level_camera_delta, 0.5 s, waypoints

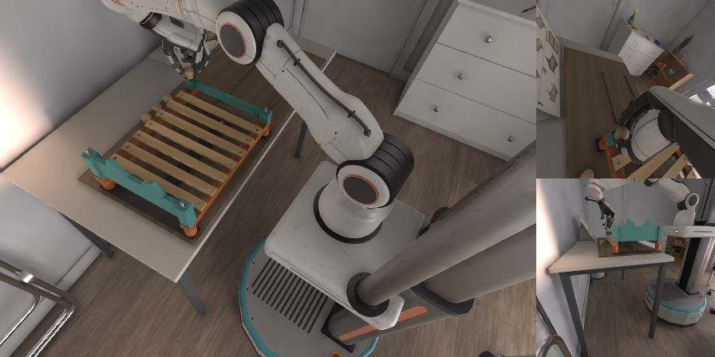R -207 678 848, -1 100 0, 95 1 31, 26, tips 18 41 176, 34 88 177, 9 90 178, -14 58 83, -31 58 75. Base. Camera 1617, 7 84 54, 100 -8 0

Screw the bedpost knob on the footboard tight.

R500501499499501500507t500497500i500505500m500503500r500500502l500499501 B500500500
